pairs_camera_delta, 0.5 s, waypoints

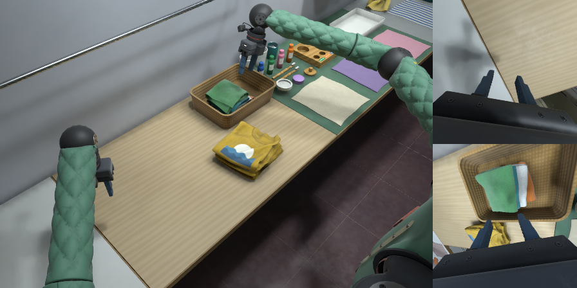R 116 -292 1445, -22 80 55, 63 -31 71, 55. L -334 140 1064, 3 69 72, 99 -13 9, 47. Base. Camera 1027, 2 -70 -71

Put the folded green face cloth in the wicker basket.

R: position x=+38 y=+12 z=-53 rotation rx=+6.6 ry=-4.6 rz=-4.6 grip=+12 | L: position x=+26 y=-3 z=-42 rotation rx=-0.6 ry=-1.8 rz=+8.2 grip=+16 | base forward=+0 left=+0 turn_left=+0.0
